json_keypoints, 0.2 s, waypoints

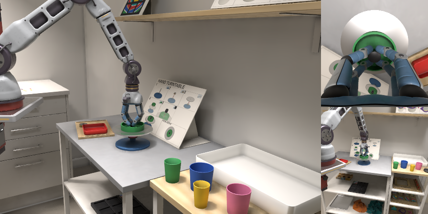R 723 111 112, 0 0 -100, -95 32 0, 5, tips 19 -10 146, 18 10 147, -18 9 146, -18 -10 146. Base. Camera 779 -1285 523, 5 97 -24, 100 -5 1
{"arm": {"points": [722.5, 111.3, 231.7, 734.3, 107.1, 111.7, 710.8, 115.0, 111.7], "thumb": [19.2, -10.3, 146.1], "index": [18.4, 10.5, 146.5], "middle": [-18.4, 9.2, 146.0], "ring": [-18.4, -10.1, 146.1]}, "base": [0.0, 0.0, 0.000]}

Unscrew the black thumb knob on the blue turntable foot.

{"arm": {"points": [722.6, 111.2, 231.7, 732.7, 111.2, 111.7, 712.7, 110.8, 111.7], "thumb": [18.1, -7.8, 145.1], "index": [18.4, 6.4, 145.2], "middle": [-18.4, 6.4, 145.0], "ring": [-18.4, -8.1, 145.1]}}
